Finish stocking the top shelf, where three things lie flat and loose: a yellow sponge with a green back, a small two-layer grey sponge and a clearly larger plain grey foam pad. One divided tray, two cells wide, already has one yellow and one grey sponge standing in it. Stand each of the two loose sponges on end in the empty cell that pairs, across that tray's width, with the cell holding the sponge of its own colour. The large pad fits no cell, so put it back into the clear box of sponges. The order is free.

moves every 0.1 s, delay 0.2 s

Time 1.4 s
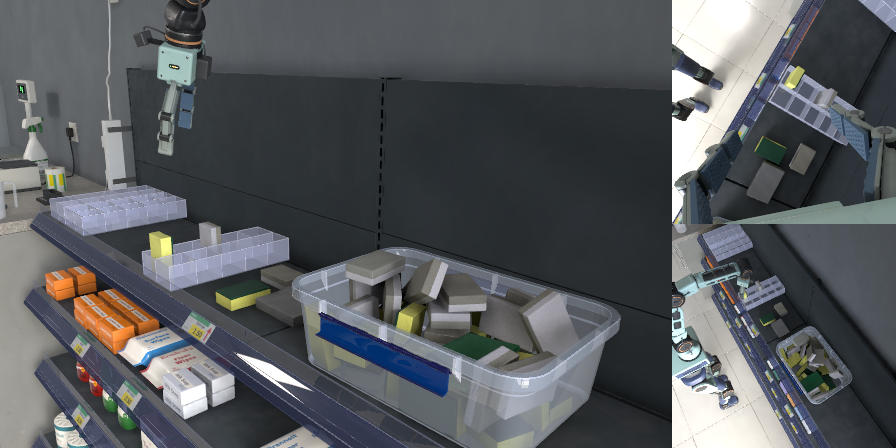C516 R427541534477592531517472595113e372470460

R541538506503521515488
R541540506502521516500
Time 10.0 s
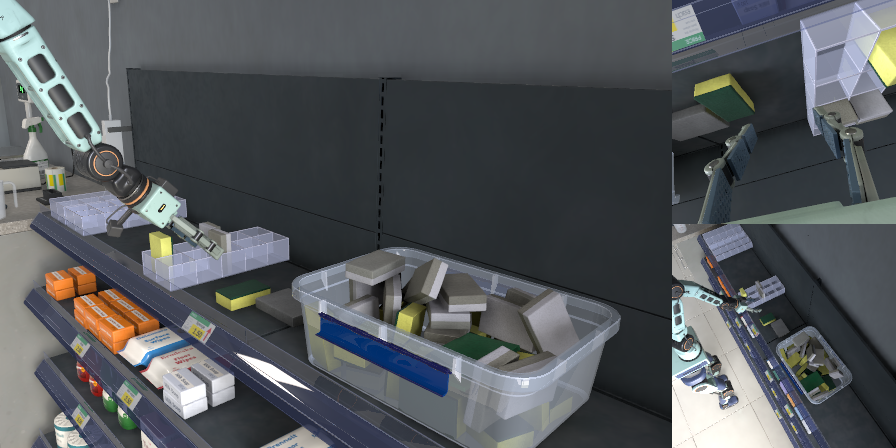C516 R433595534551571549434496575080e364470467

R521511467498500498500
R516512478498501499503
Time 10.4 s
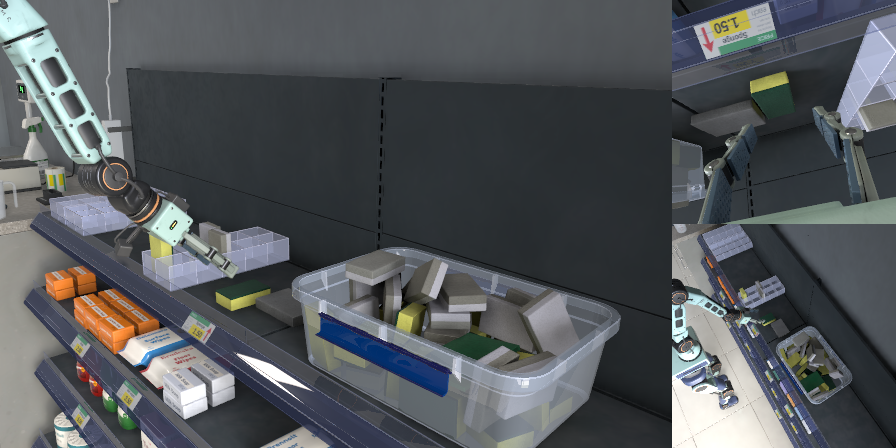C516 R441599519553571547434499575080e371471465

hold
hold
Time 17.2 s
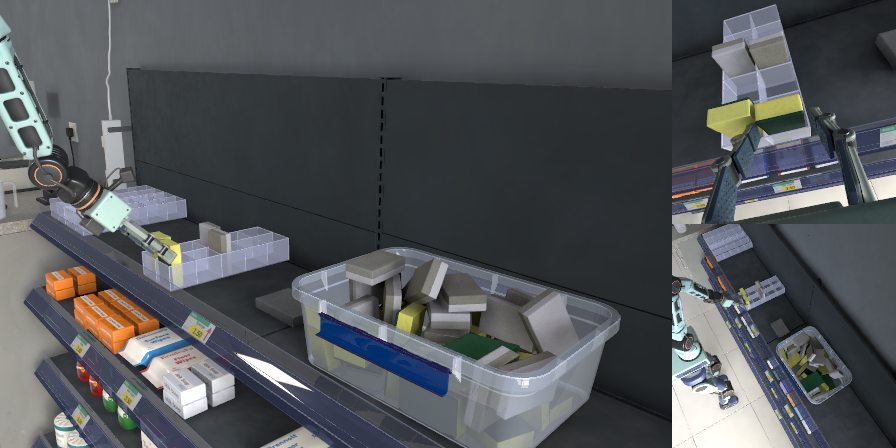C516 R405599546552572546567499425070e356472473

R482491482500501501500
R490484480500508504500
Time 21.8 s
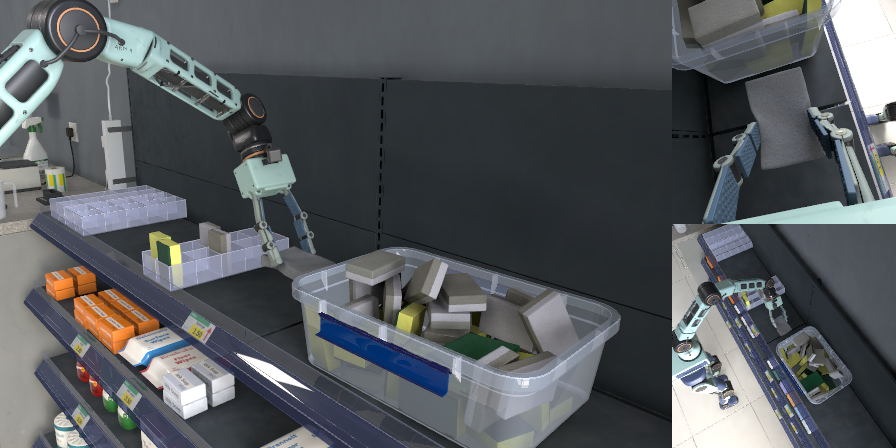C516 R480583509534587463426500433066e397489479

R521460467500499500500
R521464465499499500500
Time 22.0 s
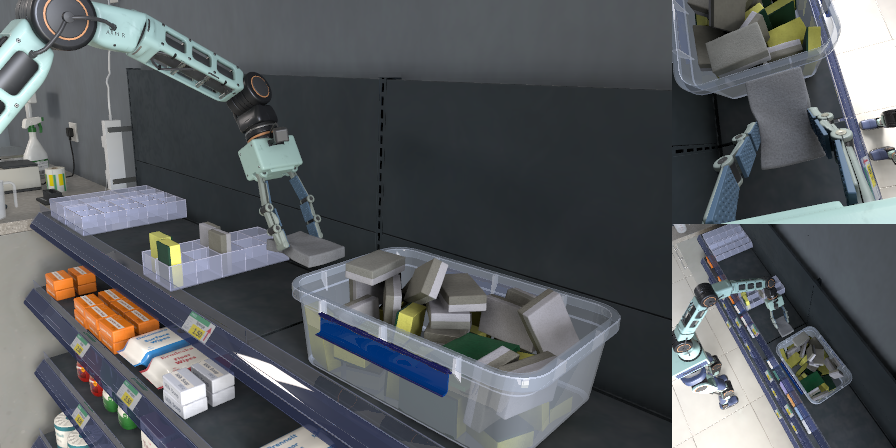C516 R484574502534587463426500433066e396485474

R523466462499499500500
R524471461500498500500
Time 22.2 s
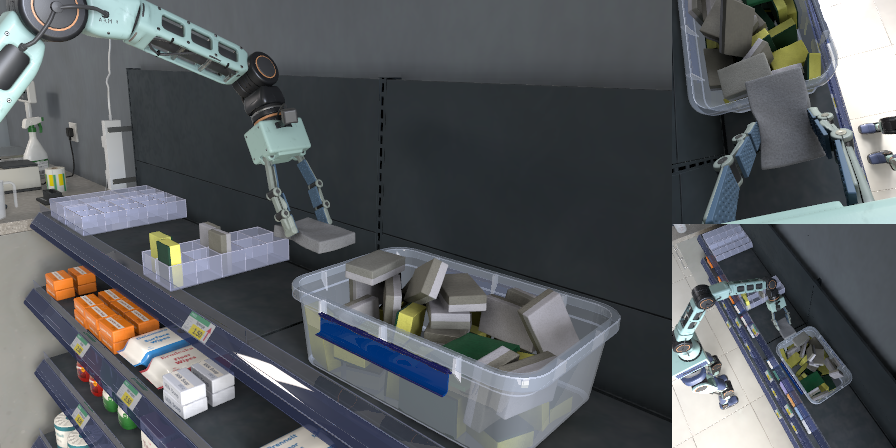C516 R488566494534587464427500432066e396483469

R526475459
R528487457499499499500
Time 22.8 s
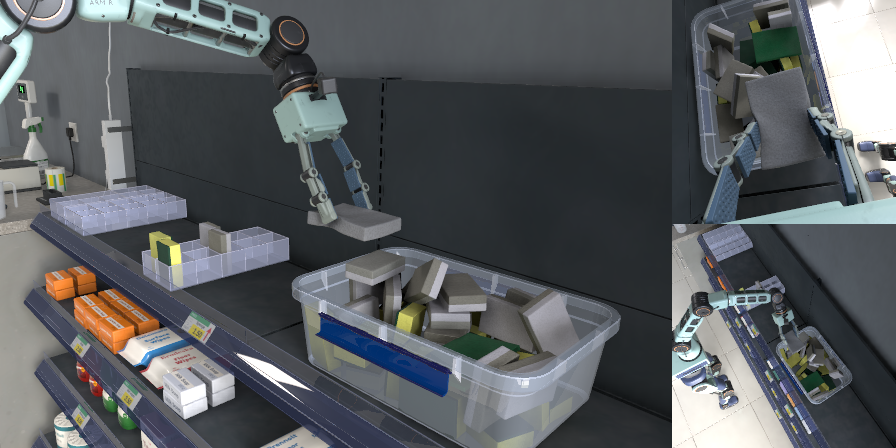C516 R504558469535587465429500430066e399482459

hold
hold
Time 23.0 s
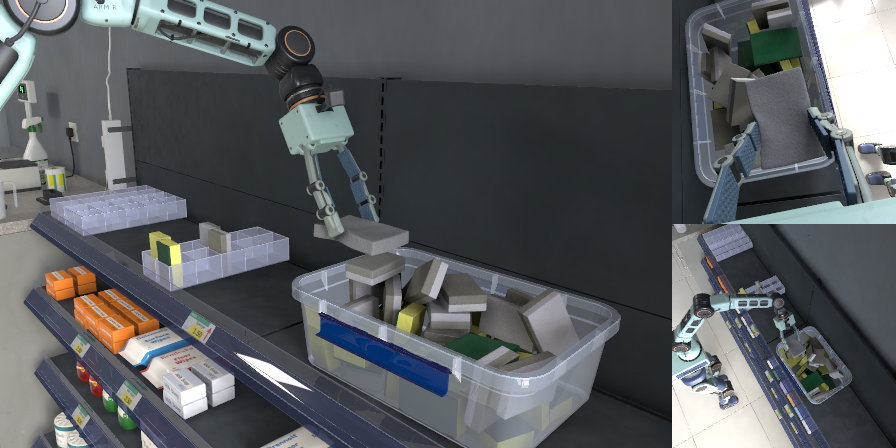C516 R505562468535587465429500429066e401482459

hold
R500500500
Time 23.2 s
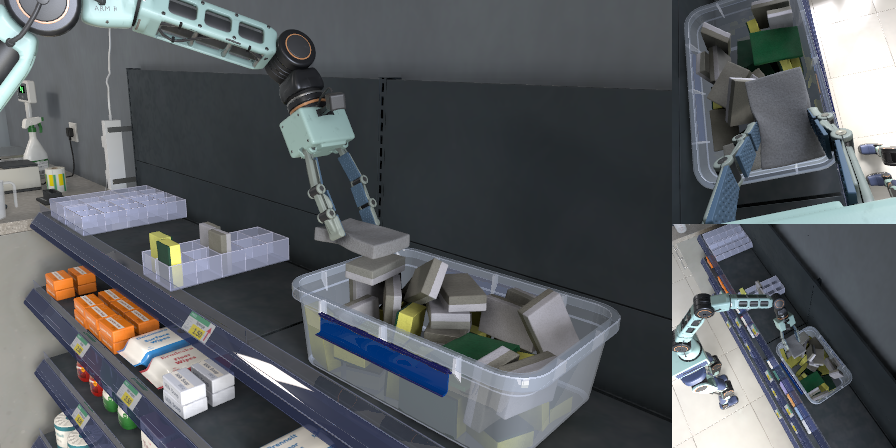C516 R505562467535587465429500429066e401482459

hold
R506500494
R517500484
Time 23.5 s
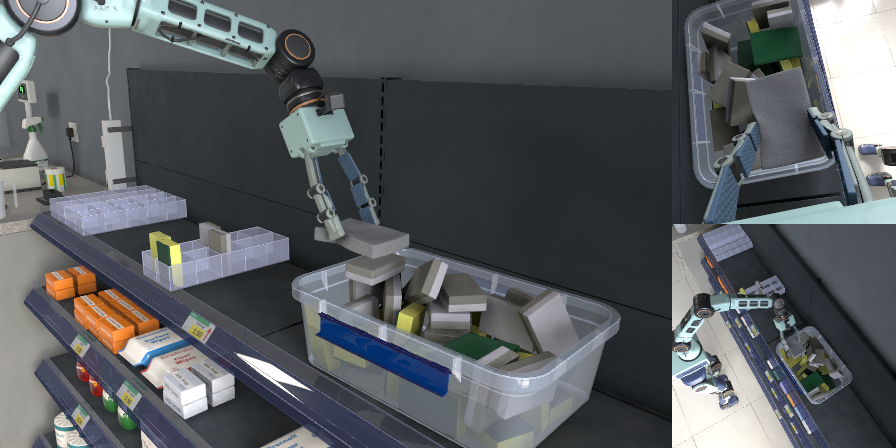C516 R505562468535587465429500429066e400482459

R529501473
R539502464e527517484
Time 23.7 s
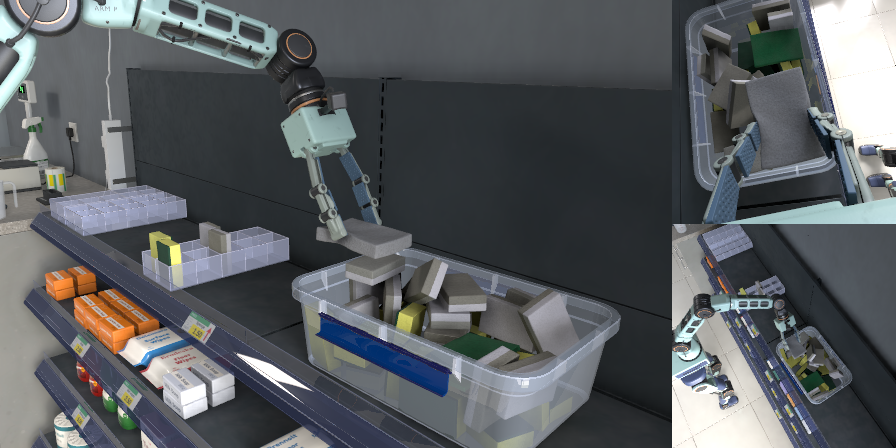C516 R508561465535587465429500429066e402484458

R543505460e532522477
R543508458e532526478
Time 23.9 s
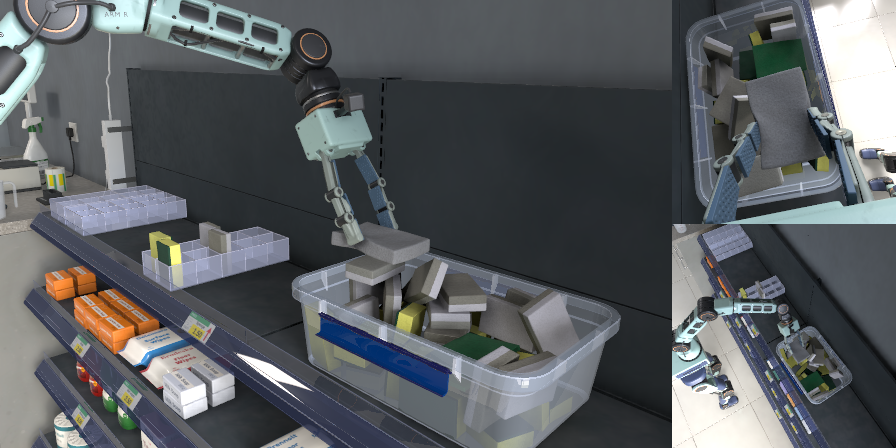C516 R516562457535587465429499429066e409487455

R540516461e531529480
R537527465e528532481
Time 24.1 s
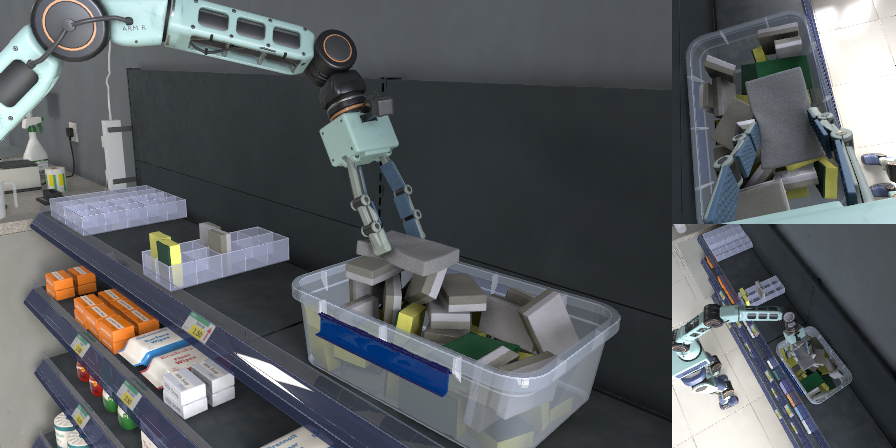C516 R525564448534587465429499429066e416493450

R529540473
R518551484
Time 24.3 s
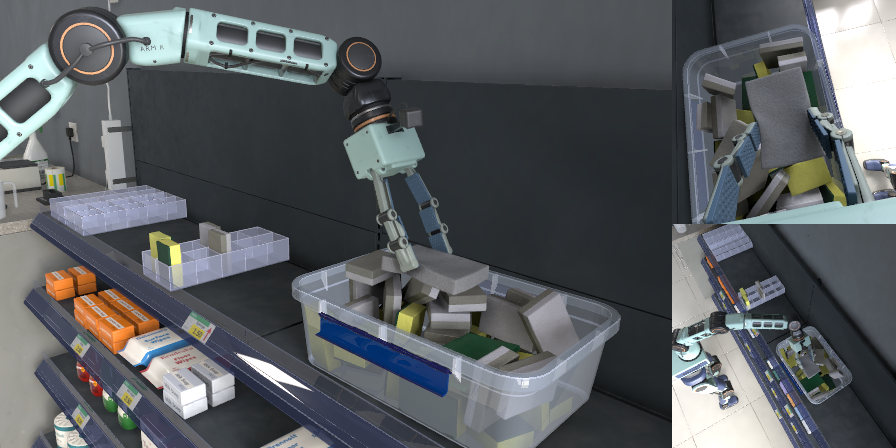C516 R532569440534587465429499429066e423501446

R507547495
R501533499
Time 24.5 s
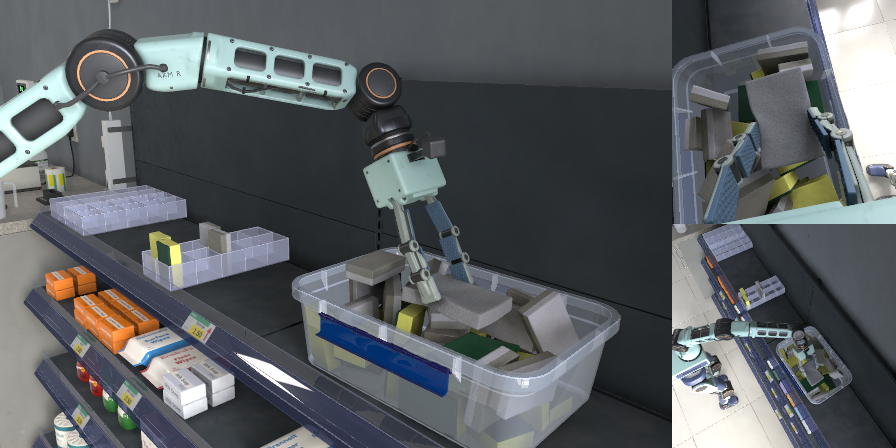C516 R537580435534587465429499429066e427507444

R500517501
R500507501
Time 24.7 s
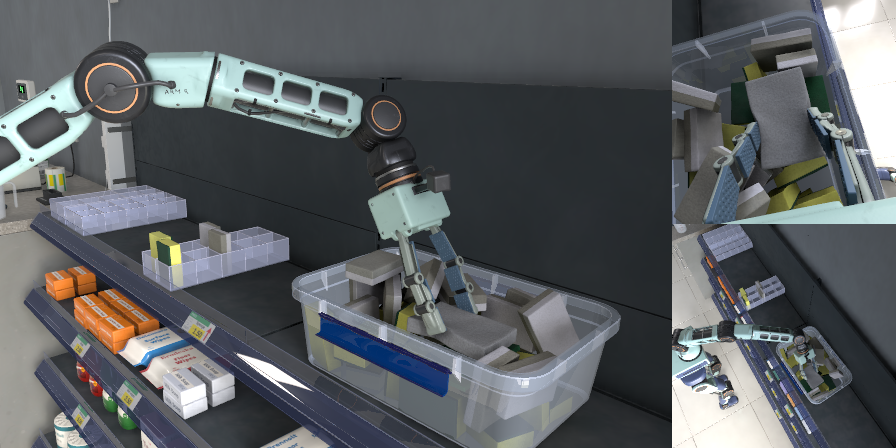C516 R537588435535587465429500429066e428508444

hold
hold
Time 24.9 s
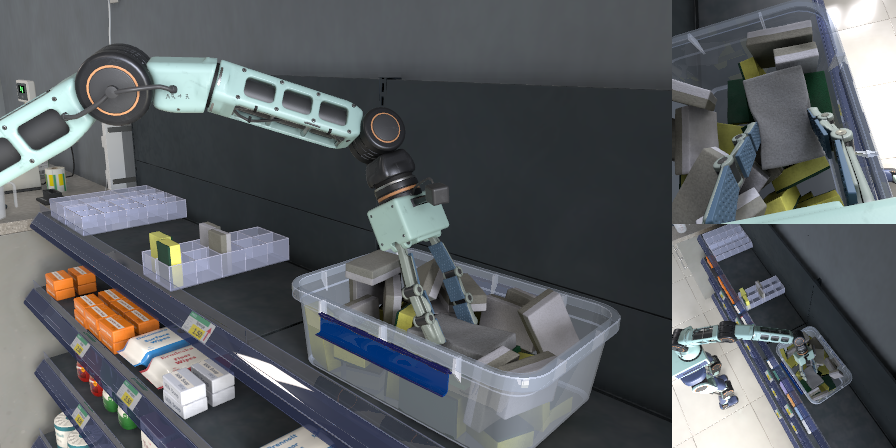C516 R537589435535587465429500429066e428509444

hold
R500500500500500499529
hold
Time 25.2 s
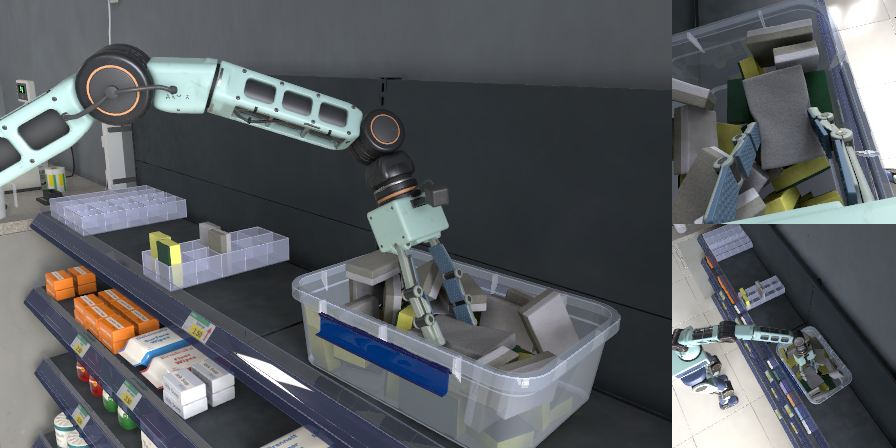C516 R537589435535587465429500429066e428509444

hold
hold
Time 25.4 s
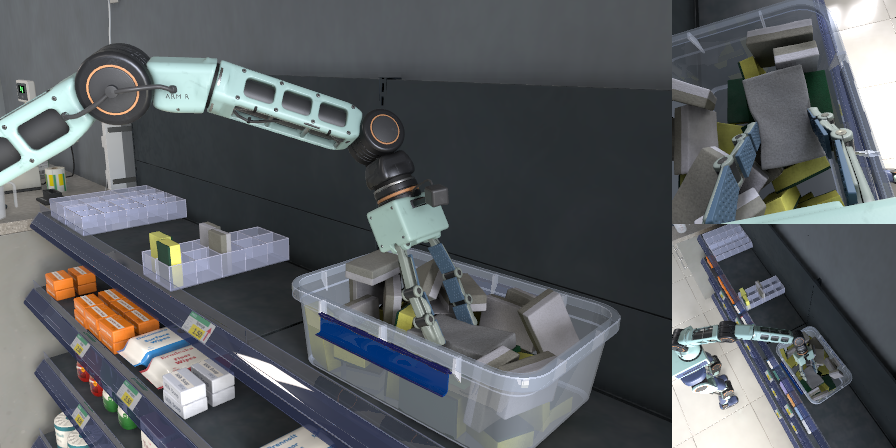C516 R537589435536586465429500429073e428508444

hold
hold
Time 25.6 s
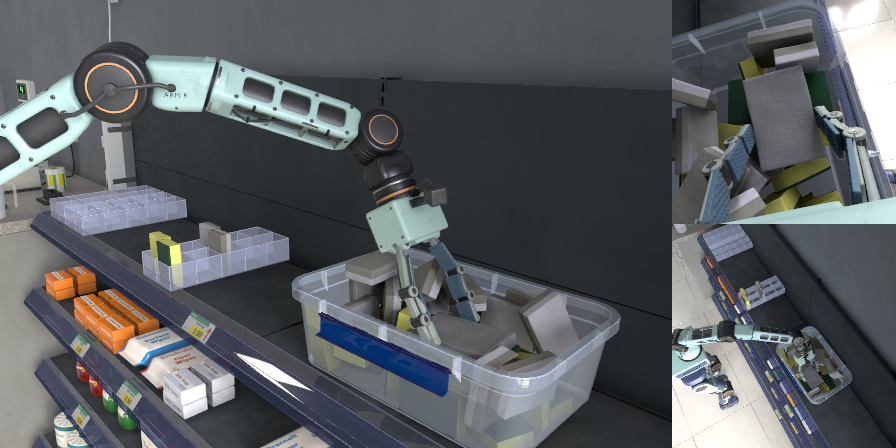C516 R537589435536586465429500429095e428508444

R499494501
R498483502
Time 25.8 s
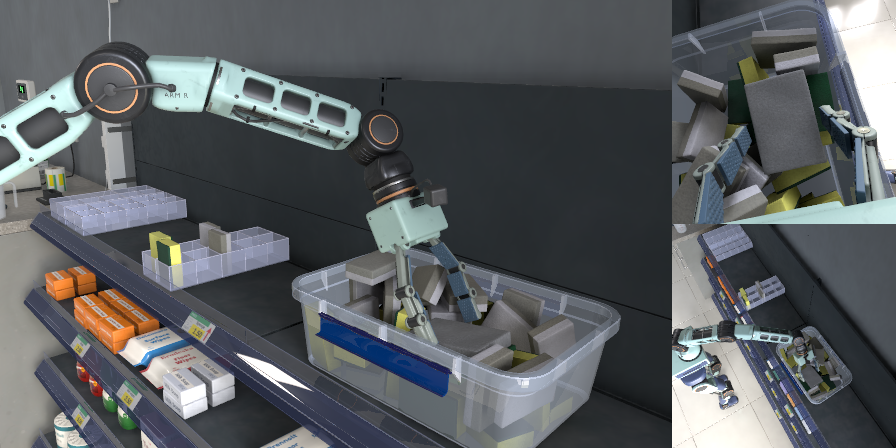C516 R537589435536586465429500429095e428508444

R495468503
R491453503
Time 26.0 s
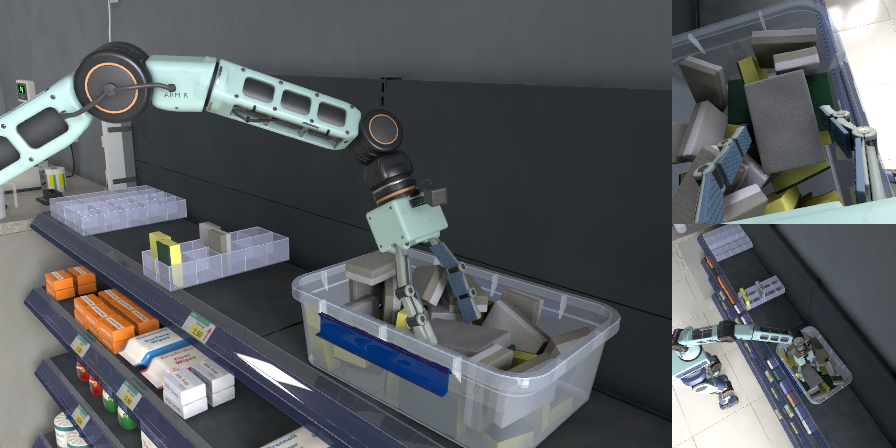C516 R537588435536586465429500429095e427507444

R483447497500500501519
R474449488
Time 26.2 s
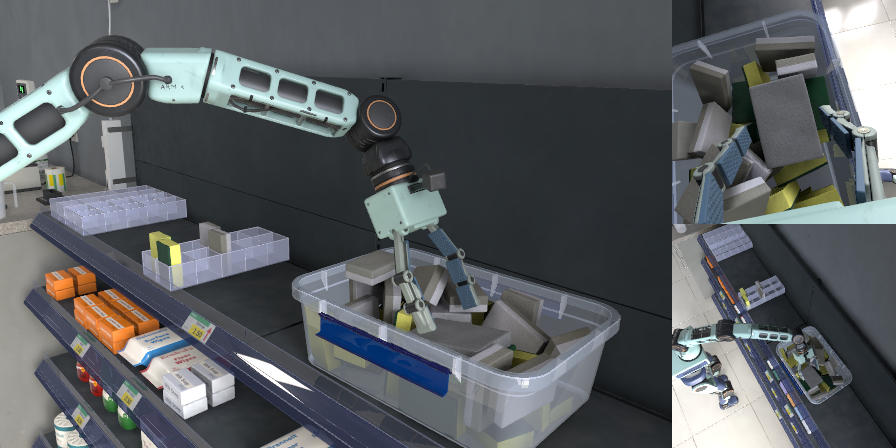C516 R536580436536586465429500429095e424503444

R467461483500500500540
R465472484500500500536
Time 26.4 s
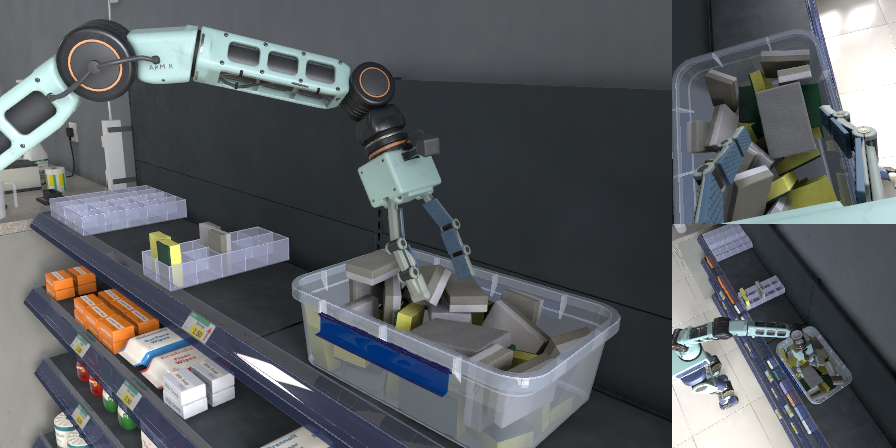C516 R532568435536587465429500429098e419496442

R473483489
R489494495
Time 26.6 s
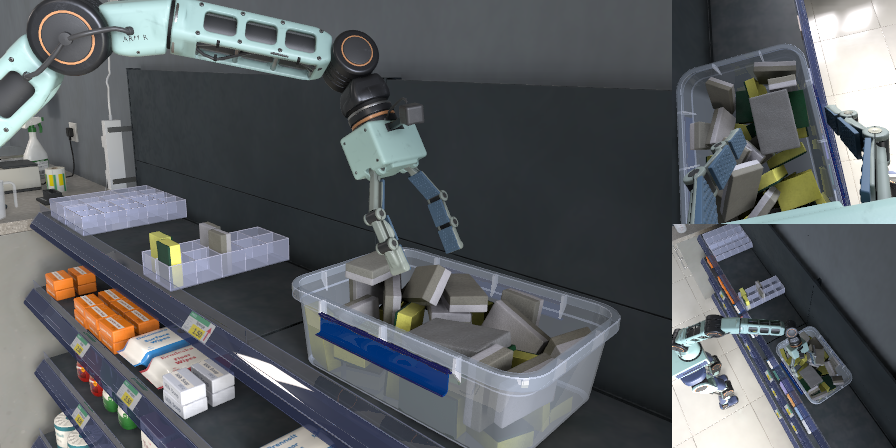C516 R524560431536586465430500429120e411487439

R499501499
hold
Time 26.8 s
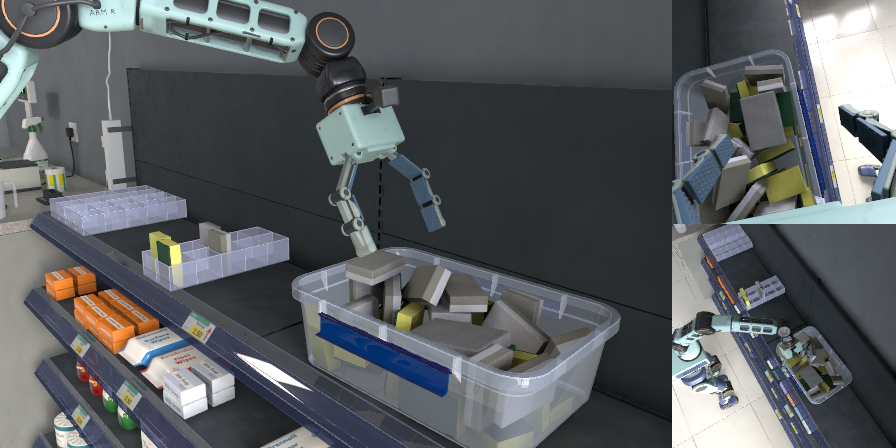C516 R519557429536586465430501429138e408485439

hold
hold
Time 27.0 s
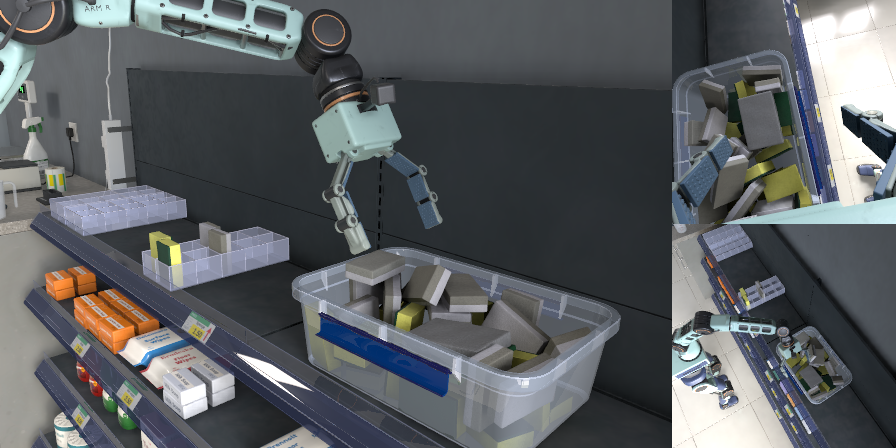C516 R519557429536587465430500429138e408485438

hold
hold
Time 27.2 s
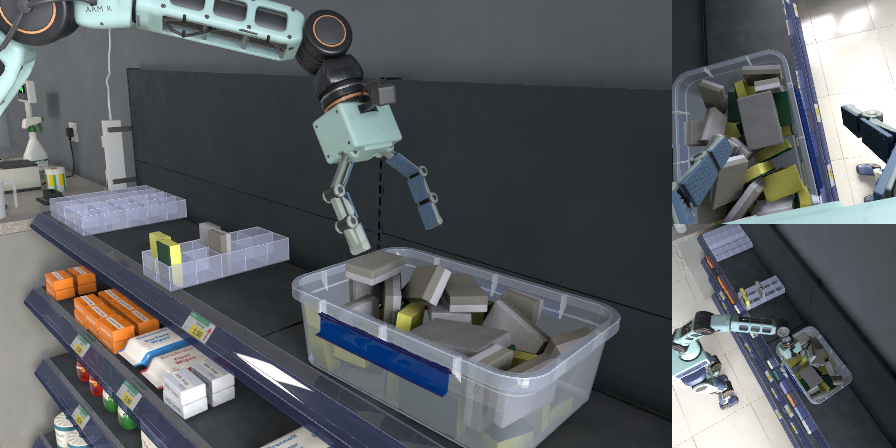C516 R519557429536587465429500429138e408485438

hold
hold
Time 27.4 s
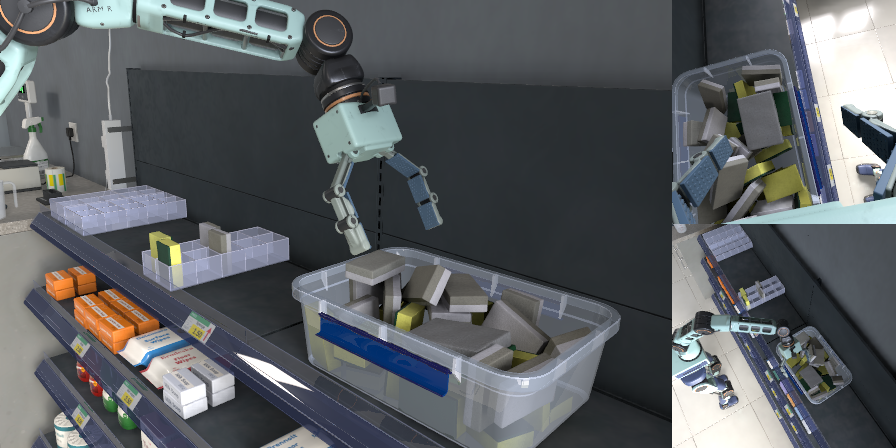C516 R519557429535587465429500429138e408485438

hold
hold
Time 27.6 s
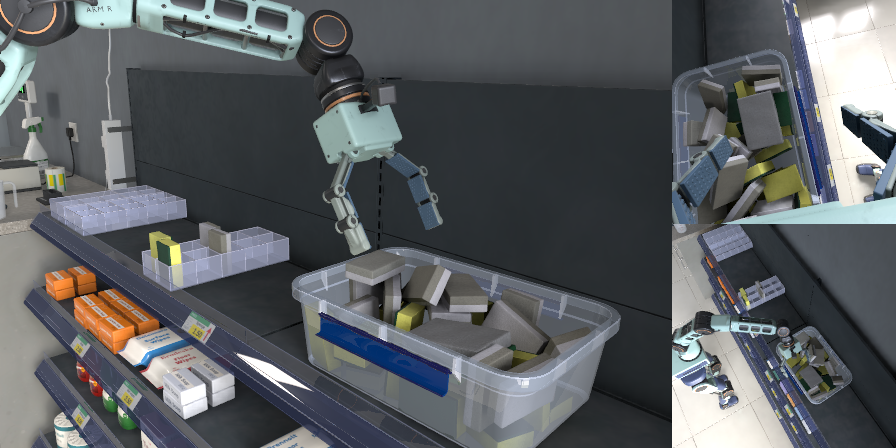C516 R519557429535587465429500429138e408485438

hold
hold
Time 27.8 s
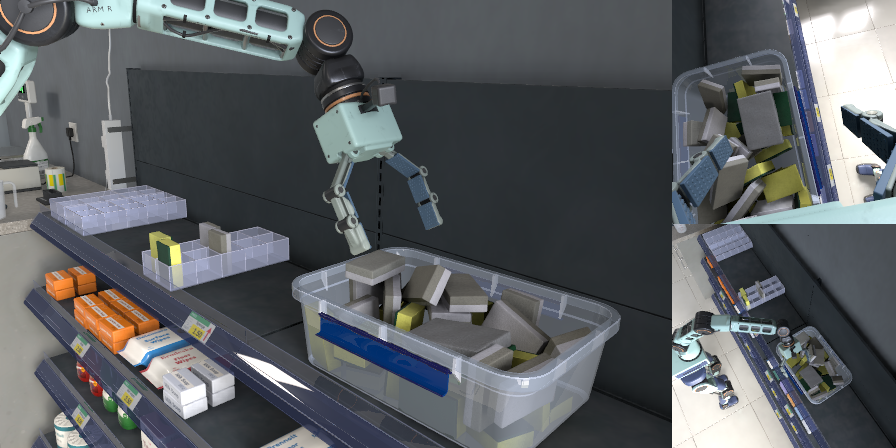C516 R519557429535587465429500429138e408485438

done
